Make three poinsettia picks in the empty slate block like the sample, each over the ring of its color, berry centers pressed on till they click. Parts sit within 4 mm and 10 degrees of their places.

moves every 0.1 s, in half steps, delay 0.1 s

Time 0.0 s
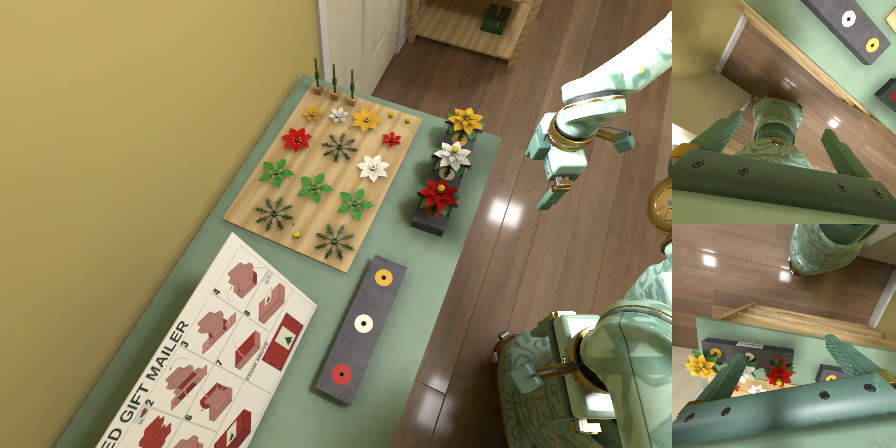C564 R590678360501600500498500400110e652612396 L567660267500600499502501600110e573618197

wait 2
R501498502500506500500
R498498505501512502500
R496498511502520504500e504506504 L502498499
R494498514502528504500e504510507
R491496518503538505500e505510506
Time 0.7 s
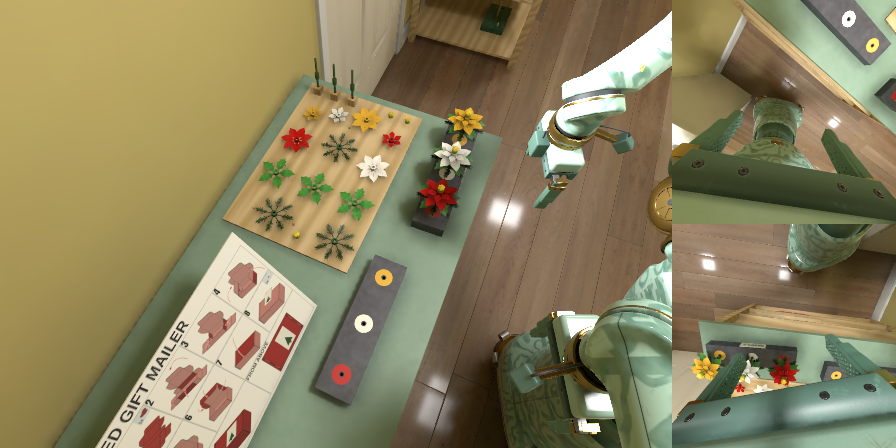C564 R589678361500600501490501401110e652612396 L567660267500600499502501600110e573618197

R490496521501546506500e508512507
R490496525502552508500e511514508
R489496530502558508500e509516509
R488496533501566511500e509516509
R486496534499572512500e512518510
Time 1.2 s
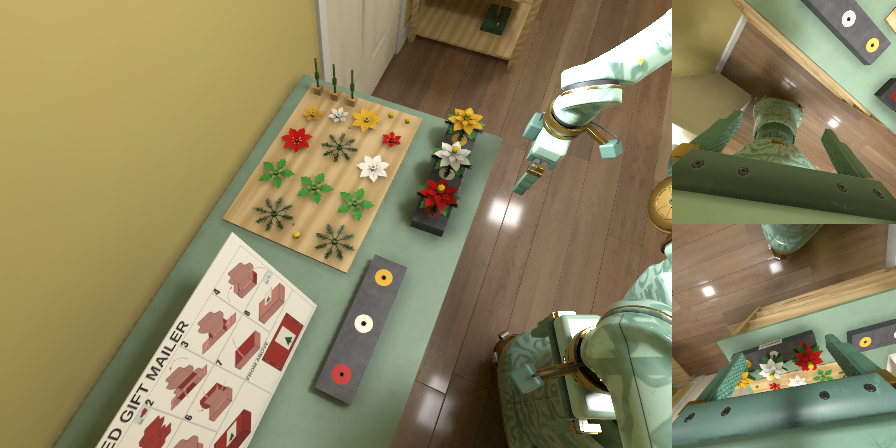C564 R587677368494600504447500415110e654616398 L567660267500600499502500600110e573618197

R488496538498576514500e509520509
R487496540498582514500e510522511
R488496542497588515500e508522512
R486496543495590516500e508524512
R487498545493592517500e505524511
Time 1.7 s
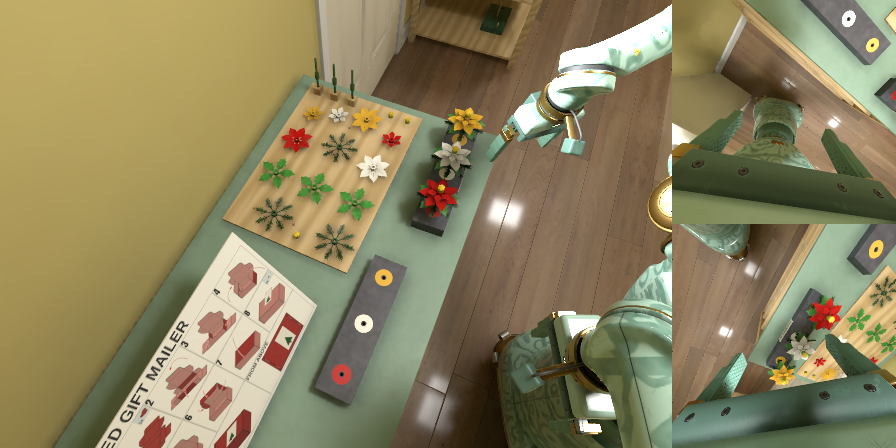C564 R582676378486599509404489473110e657622401 L567660267500600500502500600110e573618197

R487500545492594520500e505526511
R490498546492594520500e505524511
R491498545490594521500e505526511
R490500543489594522500e503526510
R490502541489592523500e500524509
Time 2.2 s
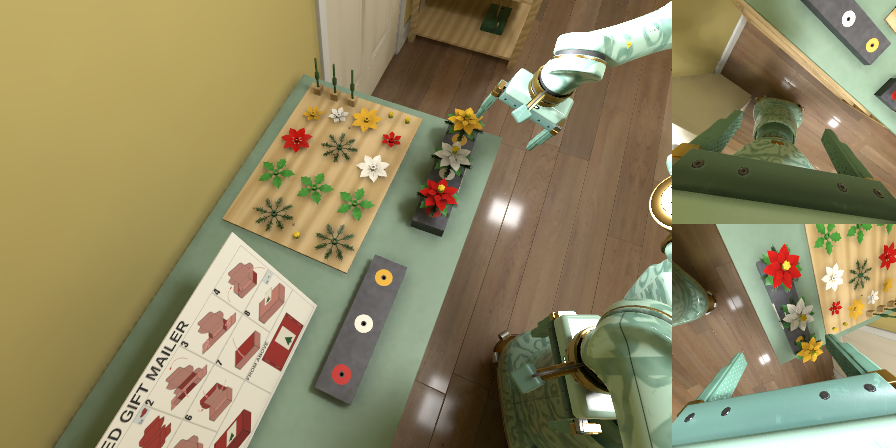C564 R579676390480597516422474557110e658629404 L567660267500600500502500600110e573618197

R490502541489590523500e500524509
R493502539489586523500e497524508
R494502537489582522500e497522508
R493502535489580522500e497520508
R493502530489574523500e496518506
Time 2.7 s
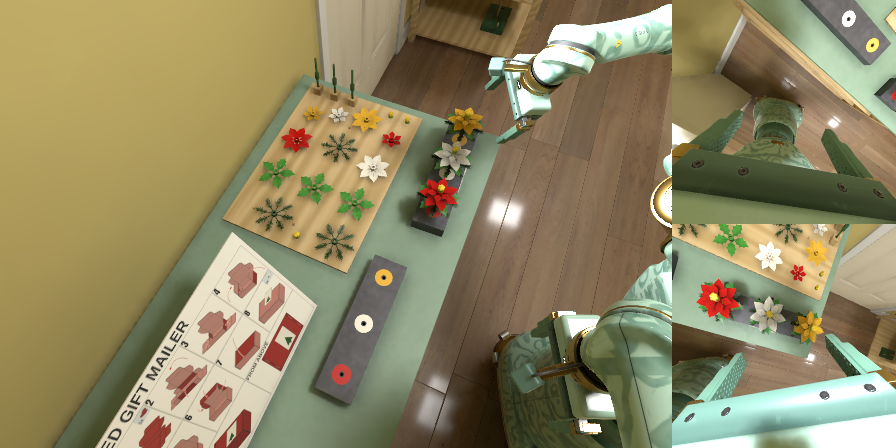C564 R576677401476594524496474597110e658636407 L567660267500600500502500600110e573618197

R492502529491568522500e496518506
R495502525490560521500e496516504
R496502522491554518500e496514504
R497502520492548515500
R497502517494542514500
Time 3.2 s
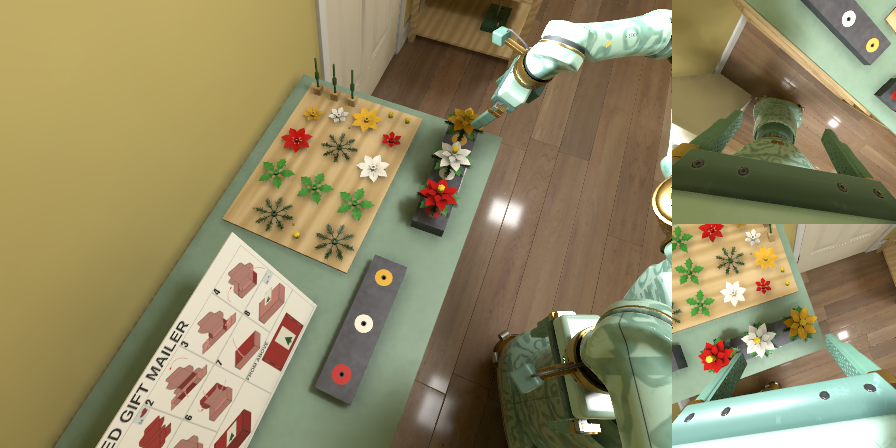C564 R574677409475592530557489581110e657640408 L567660267500600499502501600110e573618197

R498502514495534512500
R498500510496524509500
R499498507499516507500
R499498503500510504500
hold
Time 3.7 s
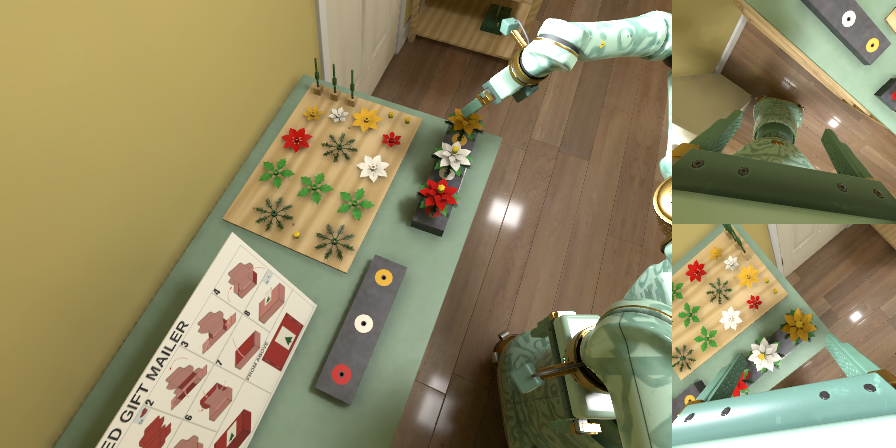C564 R573678413474591533579499562110e657642409 L567660267500600499502501600110e573618197

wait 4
R503498501
hold
hold
hold
B501497502
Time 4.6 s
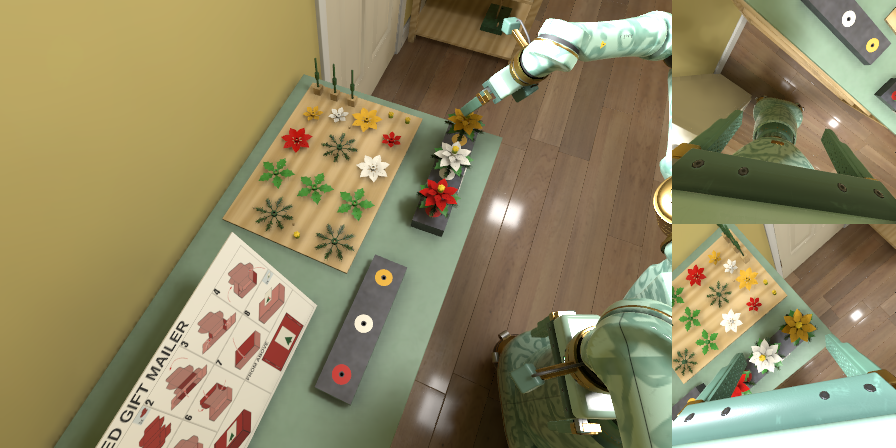C564 R573678413474591534580500561110e657642409 L567660267500600499502501600110e573618197

B503489506
B505478513
B508467520
L500500504 B511457526
B513450531
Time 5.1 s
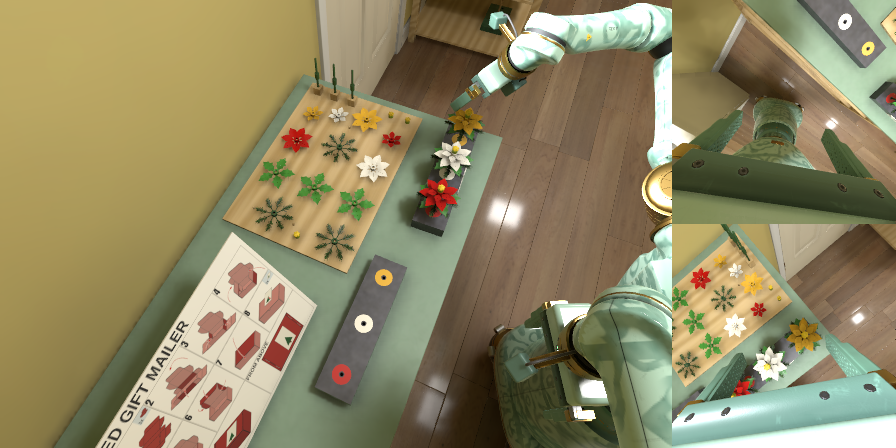C564 R566677418473590533577500563110e650642417 L566660272500600500499500600110e574618202

B515445534
B516441536
B516441535
B515444534
B513449531
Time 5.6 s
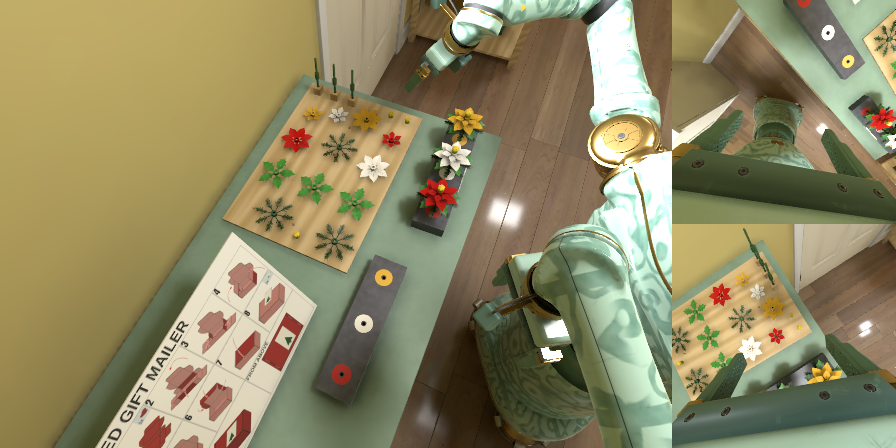C564 R540678434469591529569500573110e623642443 L558660289500600500486501599110e576618221

R503496495 B512455528
B510464522
B506475515
B503487508
hold
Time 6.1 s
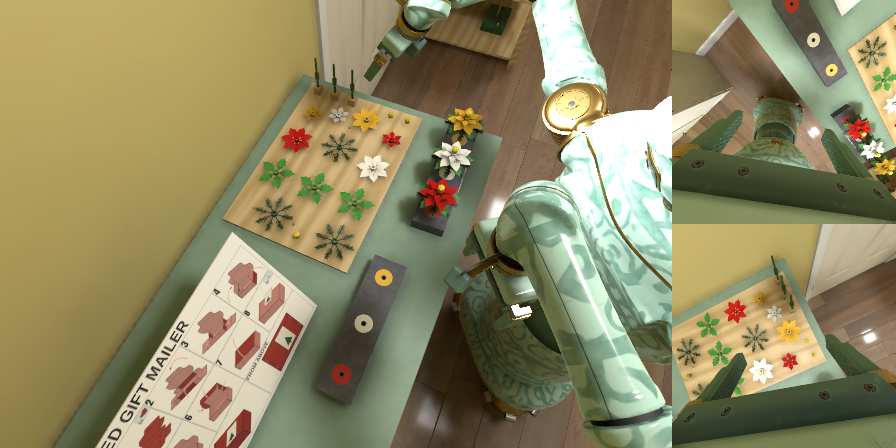C564 R520678443467591526562500579110e601642460 L551660301501600499477501597110e575618234

hold
hold
hold
hold
hold
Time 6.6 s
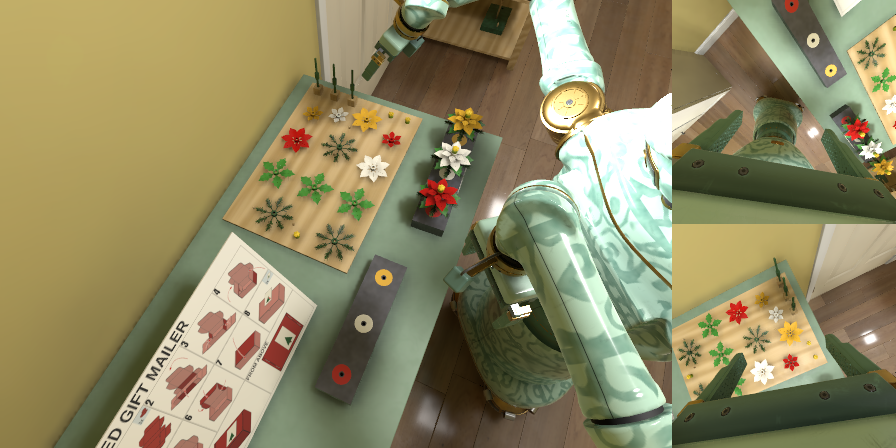C564 R519678443467591526561500579110e601642460 L551660301500600500476501597110e575618235

hold
R499502506500496500497
R497506513500492502500
R493512524501484504500
R489520533503476504497
R484530542503470504500
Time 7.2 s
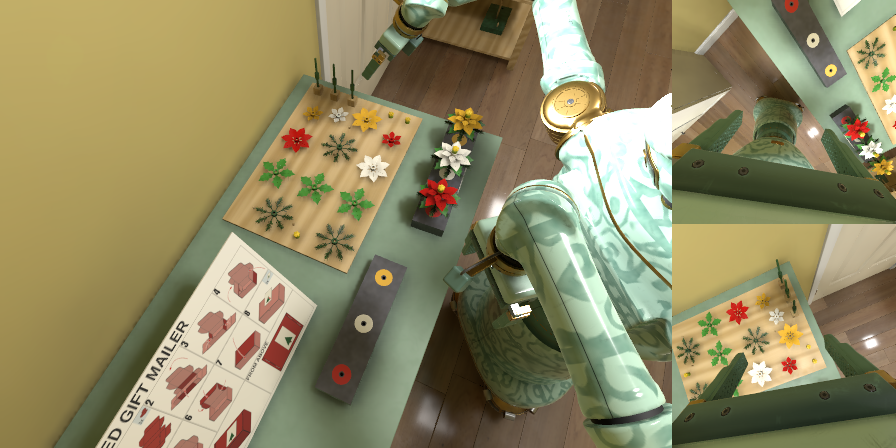C564 R518679445464590524556500583107e603642461 L551660301500600500476500597110e575618235

R483538546503468505497
R484544548503468505500
R485550546503468505497
R486556542501470506500
R487554537501472506497
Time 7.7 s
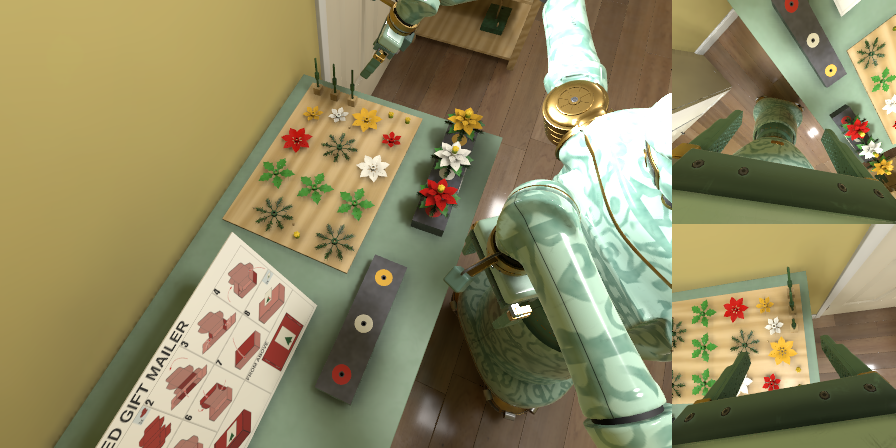C564 R513691457455588514529500596098e609644461 L551660301500600500476500597110e575618235

R492540528503480504500
R495526517502488502497
hold
R500502500500500502497
R502498500
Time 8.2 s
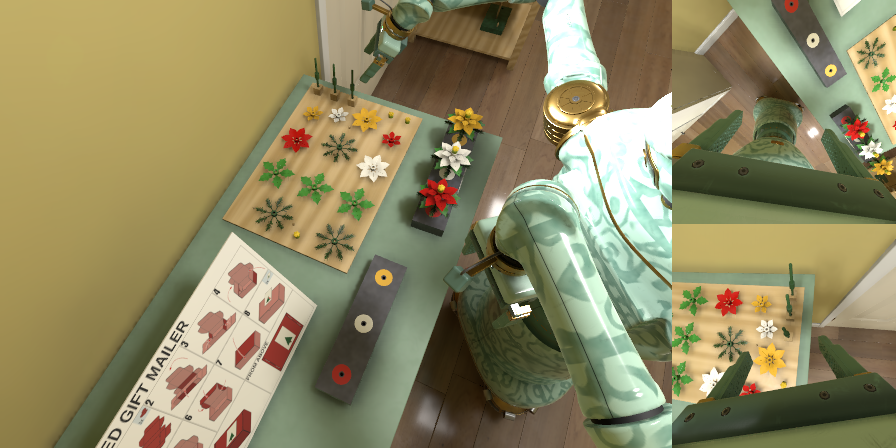C564 R511700464451587507513500599092e610646461 L551660301500600500476501597110e575618235

R502498500500500500497
hold
R500500500500500500497
Re502510502
R502498500500500500497
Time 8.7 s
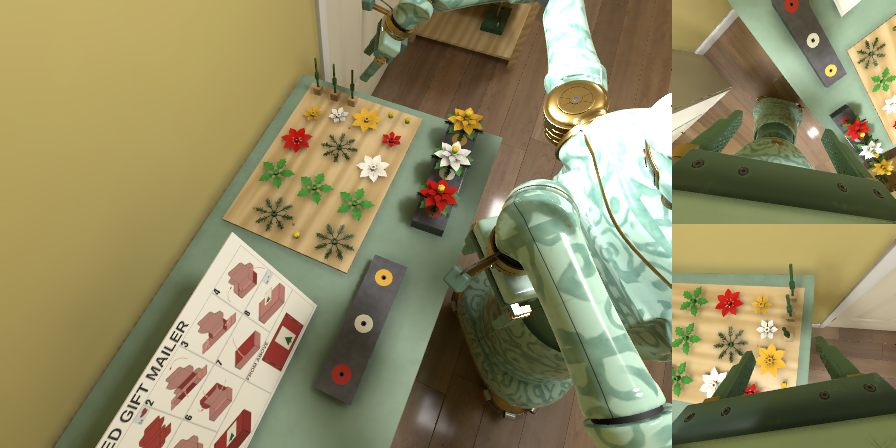C564 R511700464450587507514500599083e610646461 L551660301500600500476501597110e575618235

hold
R500498500500500500497
hold
R502500500500500500497
R502500500
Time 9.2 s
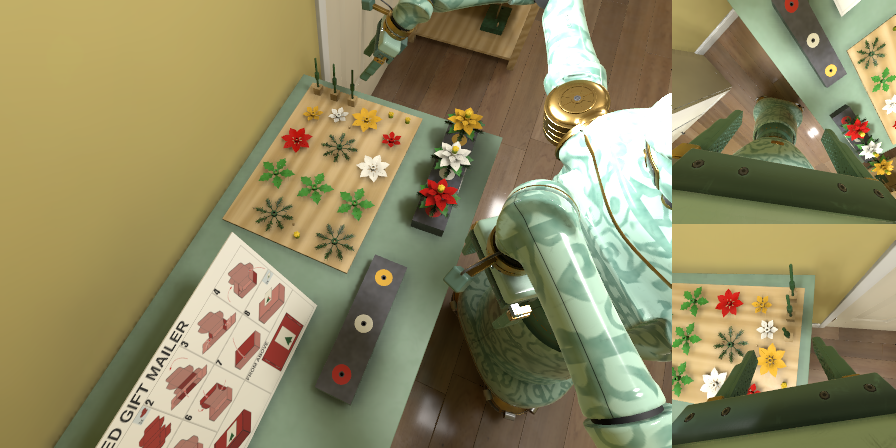C564 R511700464450587507513500599077e610647461 L551660301500600500476501597110e575618235

R498508500500500500496
R492520502
R482538504500500500496
R477556507
R477560507500500500496
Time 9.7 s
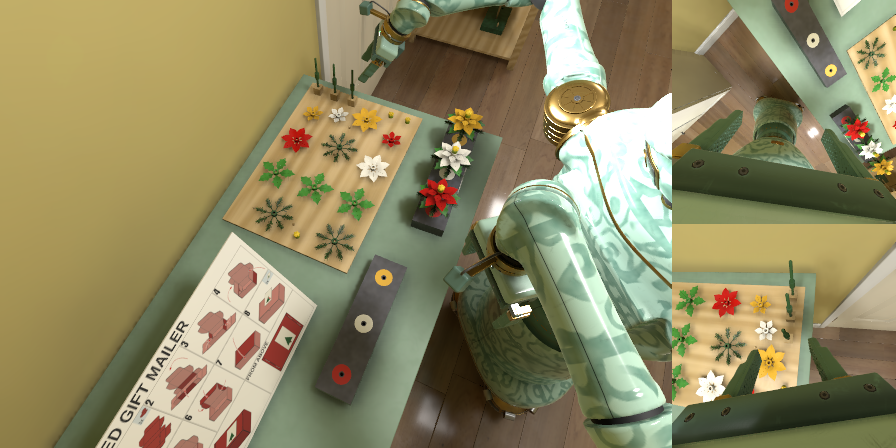C564 R509705464451587507513500599066e607648462 L551660301500600500476501597110e575618235

R479556507
R480544504500500500496
R484534503
R488526502500500502496
R490518502
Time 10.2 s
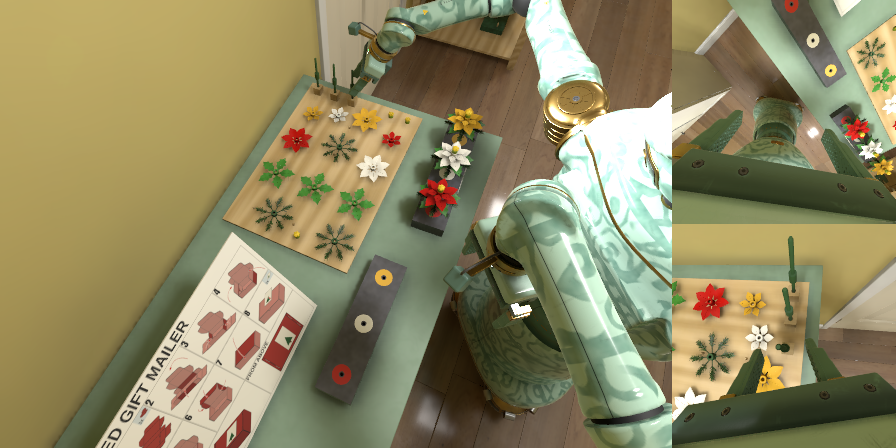C564 R503719466451587506513500599058e599652462 L551660301500600500476501597110e575618235

R494510499500500500496
hold
R500498500502500500496
hold
R502500500500500500496
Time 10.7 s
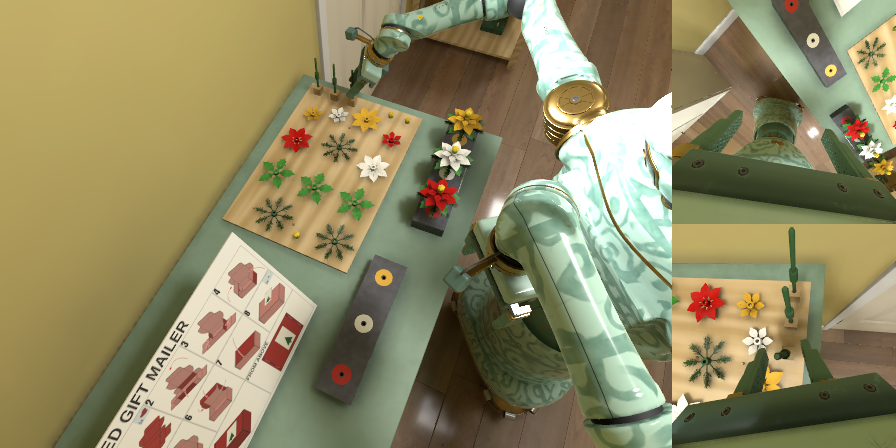C564 R501722466451587507513500599046e597653462 L551660301500600500476501597110e575618235

R502500500
R502498500500500500496
hold
R500498500500500500496
hold
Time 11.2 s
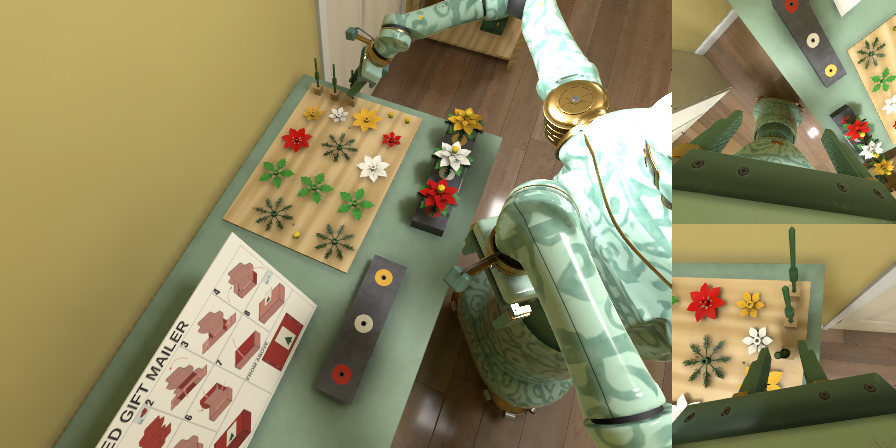C564 R501722466451587507513500599038e597653462 L551660301500600500476501597110e575618235

R500500500500500500496
hold
R502498500500500500496
R502498500
R502498500500500500496
